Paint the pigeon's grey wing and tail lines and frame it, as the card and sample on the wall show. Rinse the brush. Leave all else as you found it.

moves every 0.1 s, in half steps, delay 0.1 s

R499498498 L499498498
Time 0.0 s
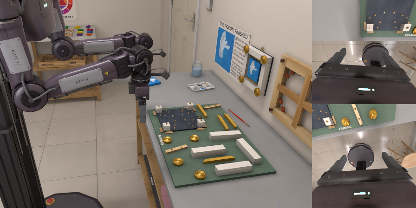C529 R488632469500600500512500401110e407592429 L488644560500600500512500401110e399591540

R502484499502500489500 L501482492502500489500
R506458498502500473500 L507458482502500473500
R508432497505500456500 L510430470505500456500
R512410499507500442500 L516406461508500441500
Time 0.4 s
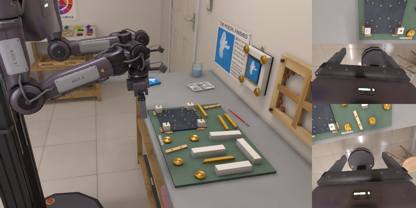C529 R489626469514599501511499401110e406592425 L489638557514599501512500401110e395592538

R508414501506500445500 L518394457508500434500
R507434500506500458500 L520390457508500434500
R506462501505500476500 L518406464507500442500
R504486505 L514432475503500458500
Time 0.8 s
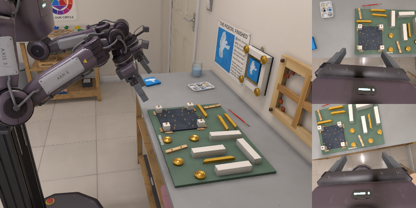C529 R491609469548587505511500401110e408587401 L493614548558581507512501401110e375591540

L508460487502500476500
L501484494502500489500
hold
R498498497
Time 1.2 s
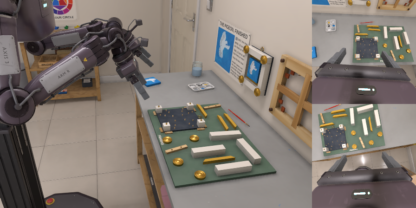C529 R492609470549587506511500401110e409587399 L495607545570571509512500401110e368589549

R498498497
hold
L498498501
R496498501 L497498502
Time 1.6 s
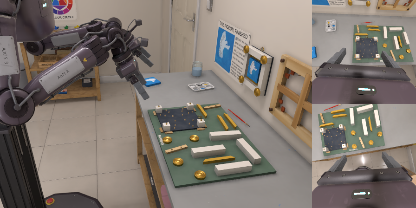C529 R492608469549587506511500401110e409587399 L495607545570570509512500401110e368589549

R494498499
hold
hold
hold
R498504501 L499502498
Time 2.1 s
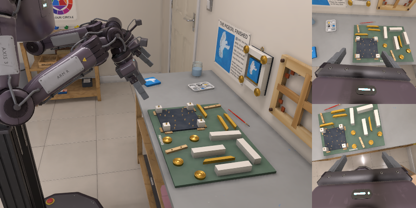C529 R491608469549587506511500401110e409587399 L494607545570570509512500401110e368588549

R498512501e502512499 L499510498e503514498
R499522498e500526500 L497522500e503528498
R499532498e500538503 L497534500e503538498
R497542500e500540500 L497544500e502540499
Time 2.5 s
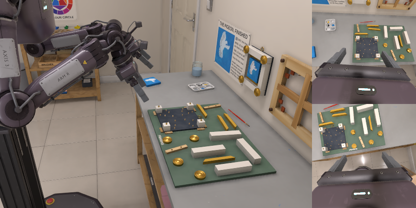C529 R491612469549587506511500401110e409589399 L494610545570571509512500401110e368591548

R497550500e500540497 L497550500e500540500
R497546500e499540498 L497546500e502540499
R497540500e498540501 L497540500e503540498
R498536501e500540503 L497536500e504540499
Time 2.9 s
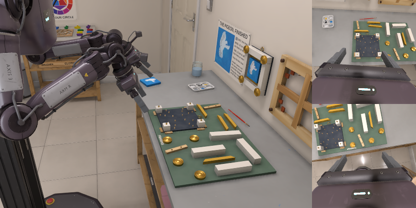C529 R491622469549587506511500401110e409598398 L494621545570570509512500401110e367600548

R498536501e500540503 L497536500e503540500
R497538500e500540503 L498538501e503540500
R497536500e500540503 L497536500e504542499
R497536500e500542503 L499536498e504542499
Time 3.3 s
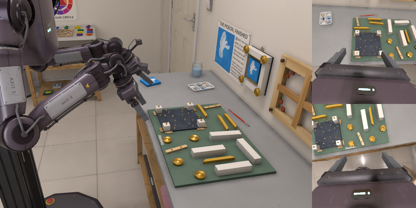C529 R491632469549587506511500401110e409609398 L494631545570571509512500401110e367611548

R500538500e500542503 L499540498e504542499
R500538500e500542503 L497540500e503542500
R497538500e500542503 L497538500e503542500
R497540500e498542501 L497538500e504542499
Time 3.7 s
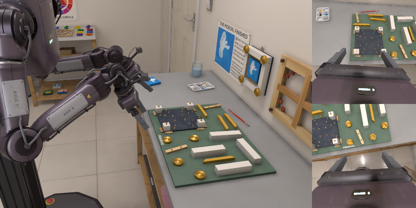C529 R491640469549587506511500401110e409616398 L494638545570571509512500401110e367618548

R497540500e500542500 L498538501e504542499
R497536500e500542503 L500536500e504542499
R498528501e499542506 L499530498e504542499
R500518500e500532507 L497518500e504530499
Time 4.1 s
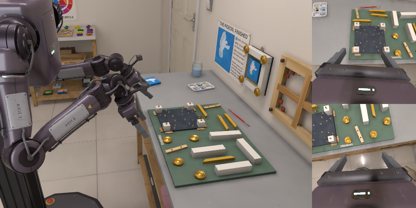C529 R491649469549587506511500401110e409625398 L494647545570571509512500401110e368627548

R499506498e500514503 Le504514499
Re500502500
hold
hold
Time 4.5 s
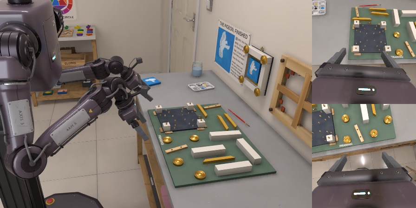C529 R491651469549587506511500401110e410629399 L494649545570570509512500401110e368631548

L499500498
B501501497
B505503488
B511505475
